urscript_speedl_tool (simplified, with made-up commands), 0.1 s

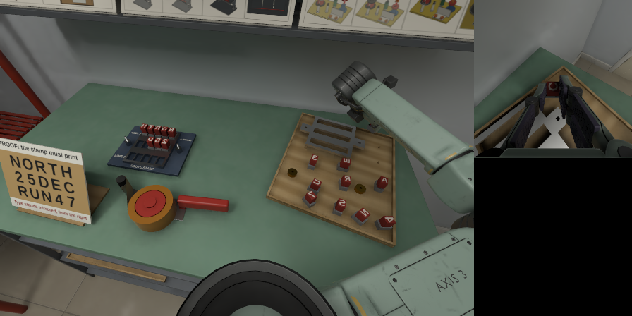R 425 435 522, 66 69 29, 40 0 -92, 21. Base. Head 12 49. Camera 1336, 0 76 65, 100 0 0

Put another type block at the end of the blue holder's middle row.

speedl(in_tool([-0.175, -0.127, -0.183, 0.71, 0.02, -0.68]), a=5)
rq_move(222)
set_base([0.000, 0.000, 0.00])
set_head([0.00, 0.00])
